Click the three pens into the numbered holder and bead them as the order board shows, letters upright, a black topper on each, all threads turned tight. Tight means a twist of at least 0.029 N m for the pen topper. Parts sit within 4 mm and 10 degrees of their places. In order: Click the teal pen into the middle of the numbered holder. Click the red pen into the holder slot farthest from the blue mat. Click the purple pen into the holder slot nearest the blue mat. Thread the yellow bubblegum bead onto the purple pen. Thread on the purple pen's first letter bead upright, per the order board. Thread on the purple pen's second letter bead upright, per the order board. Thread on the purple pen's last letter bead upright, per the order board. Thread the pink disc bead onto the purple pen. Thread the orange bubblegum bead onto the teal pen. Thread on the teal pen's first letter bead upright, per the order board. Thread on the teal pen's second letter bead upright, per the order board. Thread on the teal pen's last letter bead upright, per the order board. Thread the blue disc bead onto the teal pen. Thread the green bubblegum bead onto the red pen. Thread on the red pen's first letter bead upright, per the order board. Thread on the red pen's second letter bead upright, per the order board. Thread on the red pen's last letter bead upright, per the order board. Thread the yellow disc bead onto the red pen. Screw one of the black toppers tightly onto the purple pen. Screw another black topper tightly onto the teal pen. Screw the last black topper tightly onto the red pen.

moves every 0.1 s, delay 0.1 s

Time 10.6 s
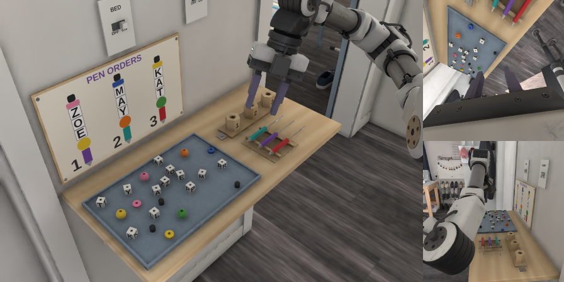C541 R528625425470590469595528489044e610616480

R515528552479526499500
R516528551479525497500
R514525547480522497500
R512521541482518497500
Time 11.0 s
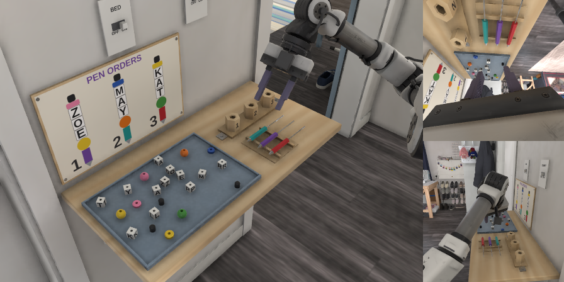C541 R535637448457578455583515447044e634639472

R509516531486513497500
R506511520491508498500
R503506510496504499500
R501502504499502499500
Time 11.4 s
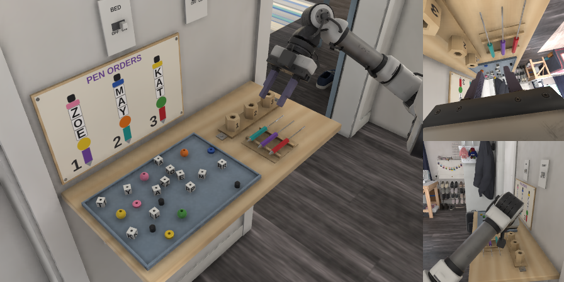C541 R539644459451570449573501432044e641648466

hold
hold
hold
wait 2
R497508496500500500482
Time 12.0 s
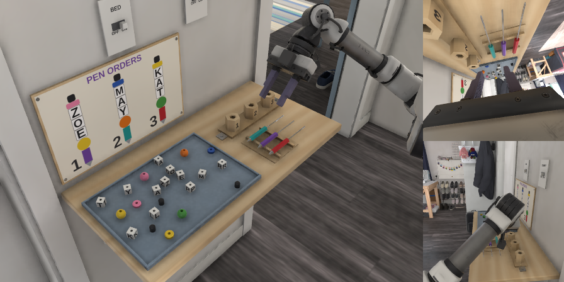C541 R539644460451571449572500431044e641648466

R494516492
R491525489
R489531486
R491531488
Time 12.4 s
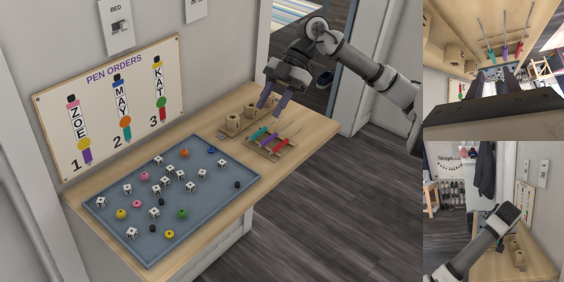C541 R536652456451571449572500431034e641652464

R495526493
R498521497
R499516499
R500509500
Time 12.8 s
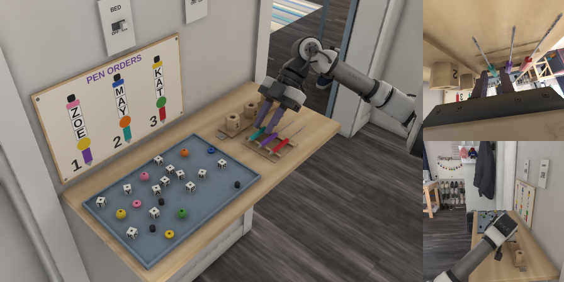C541 R534663453451571449572500431026e641659460

hold
hold
R500500500500500500482
hold
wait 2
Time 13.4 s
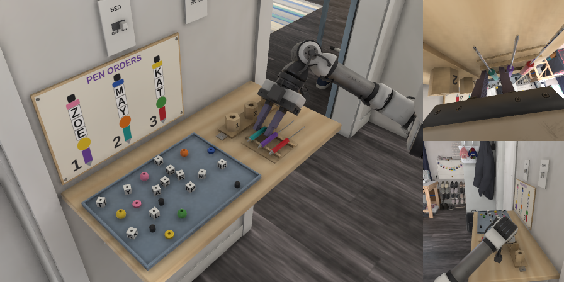C541 R534665453451571449572500431026e641661459

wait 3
R500500500500500500495
hold
hold
R500490500
R500480501502499501500
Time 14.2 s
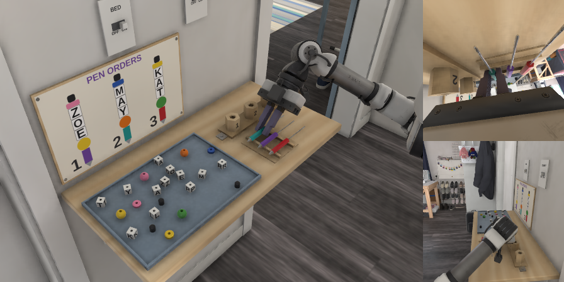C541 R534665453451571449572500431012e641661459

R499472504510495505500
R497470508520491510500
R495476513532485514500
R494484517542480515500
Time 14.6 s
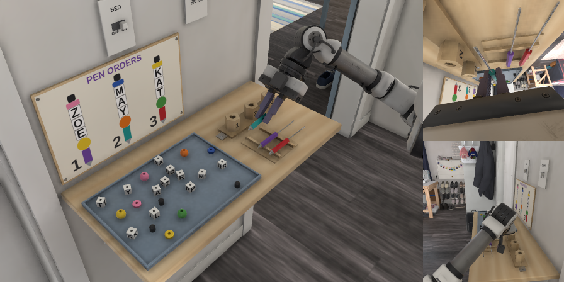C541 R533654455449574457576516437012e640654463

R494487519546478512500
R494487519547477508500
R494486519548476504500
R495485519548476499500
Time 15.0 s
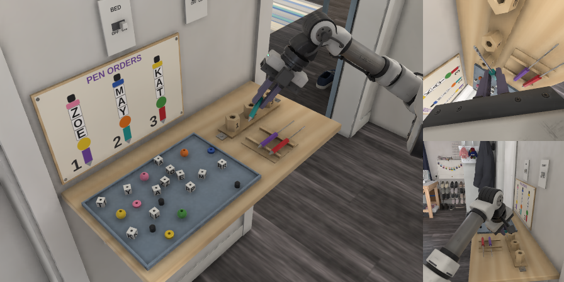C541 R531647463443582492582556491012e641646467

R496485519548477494500
R496485518546478491500
R497487515539481489500
R498491512531486488500e497470507
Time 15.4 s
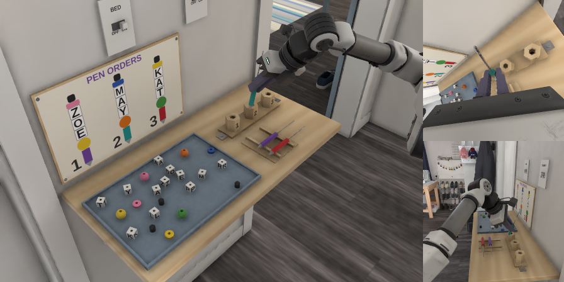C541 R529640471445577531577532555012e642630471

R499499508520491491500
R499506504511496495500
R500505502
R500502500501499500500
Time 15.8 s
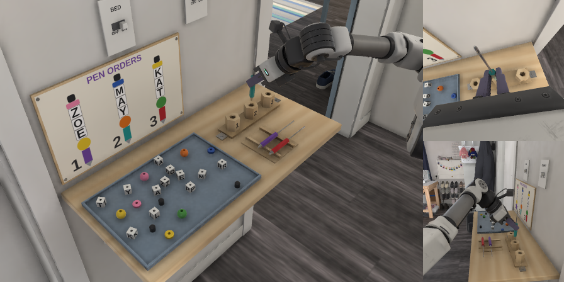C541 R528639475449571548569501572012e641621473

hold
hold
hold
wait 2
R500506501500501500500
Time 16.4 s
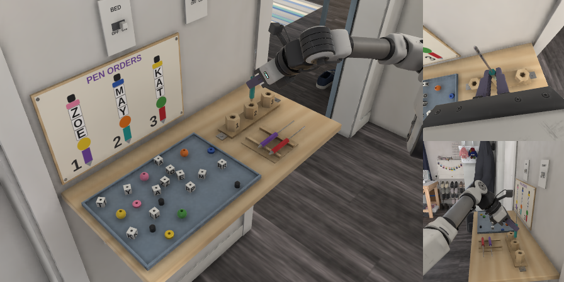C541 R528640475448571548568500573012e641621473

R500512501501501499500
R500515500
R500515500500500500500
R500517500
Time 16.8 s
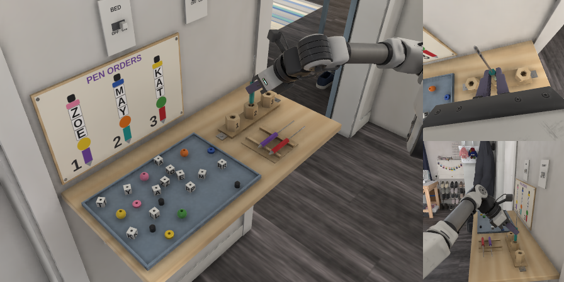C541 R528645475449571550569499572012e641623473

R500519500
R500517500e501514497
R500514500e501512497
R501512500
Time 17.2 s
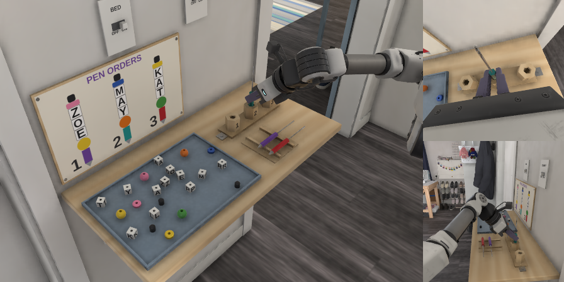C541 R528652475449570550569499572013e642628472

R500515500
R500515500
hold
hold
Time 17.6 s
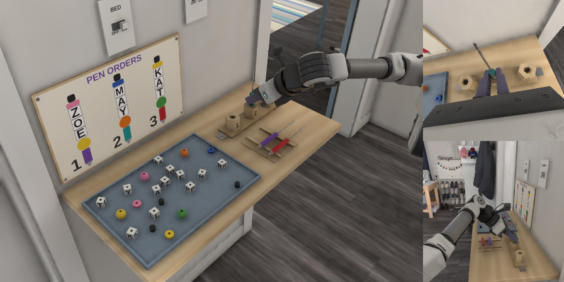C541 R528652475447568551569499572013e643630471

hold
R500506500
R500501500
R500499500
hold
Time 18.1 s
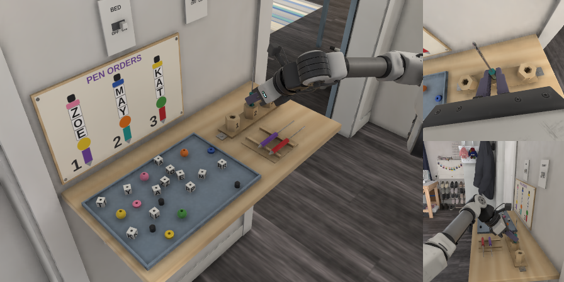C541 R528653475448570550569499572013e643629471

hold
R501499500499500499513
hold
hold
hold
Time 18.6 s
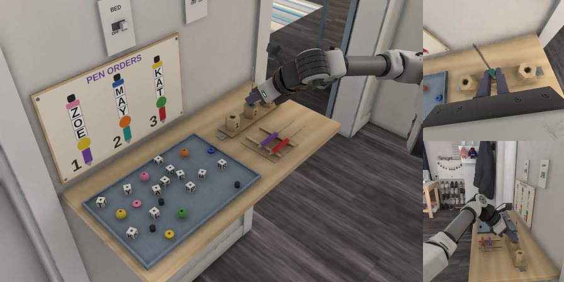C541 R528653475449570549569499572013e643628471

hold
R499500500500500500500
hold
hold
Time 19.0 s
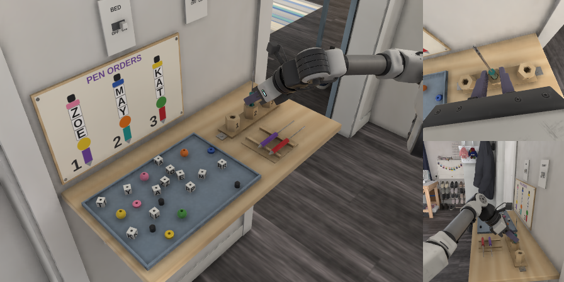C541 R528652475449571549569499572026e643628471

hold
R505494495
R510488490498501501500
R513486484491504504500
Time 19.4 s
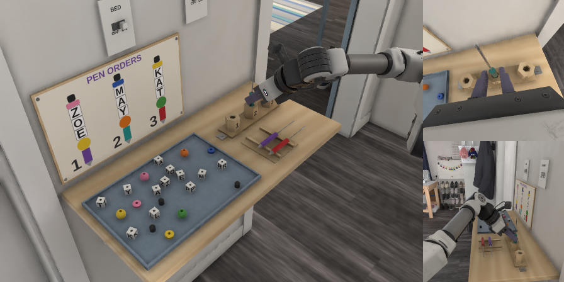C541 R529650474449571549569500572026e643627471

R514489479481508508500
R512496477469514512500e509531488
R509503476459519513500e505542486
R508506475454522511500e502540486
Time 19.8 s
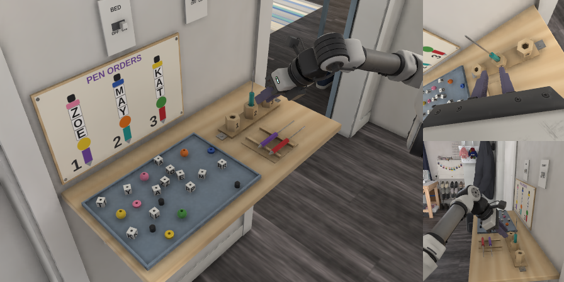C541 R535647465445578531577533554026e647633468

R508506474453524507500e500535487
R509505474453524502500
R509504474453524498500
R509504474453524494500
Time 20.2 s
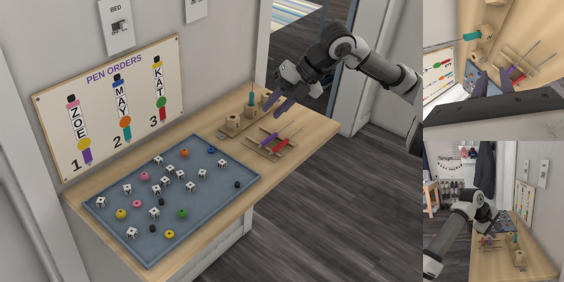C541 R539649453443582494582556490026e648649462

R510504475454522490500
R509502478460519488500
R508501482467515487500
R506501487476510489500
